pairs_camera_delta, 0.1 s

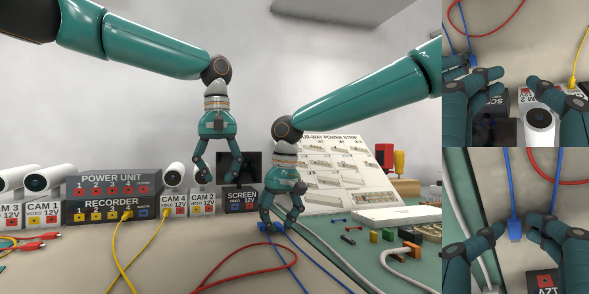R 148 193 374, -5 100 8, -99 -4 -12, 26, tips 0 -22 145, 12 21 146, -12 21 147. L -6 67 347, 2 100 7, -100 2 0, 27, tips 0 22 146, 12 -22 146, -12 -21 147. Base. Head 7 0. Camera 1061, 0 -100 0

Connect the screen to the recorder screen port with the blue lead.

R: position x=+1 y=+0 z=+0 rotation rx=-0.1 ry=+0.0 rz=+0.0 grip=-5 thumb thumb_x=+0 thumb_y=+4 thumb_z=+0 index index_x=+0 index_y=-4 index_z=+0 middle middle_x=+0 middle_y=-5 middle_z=+0 | L: position x=+0 y=+0 z=+0 grip=-1 thumb thumb_x=+0 thumb_y=+0 thumb_z=+0 index index_x=+0 index_y=+0 index_z=+0 middle middle_x=+0 middle_y=+0 middle_z=+0 | base forward=+0 left=+0 turn_left=+0.0
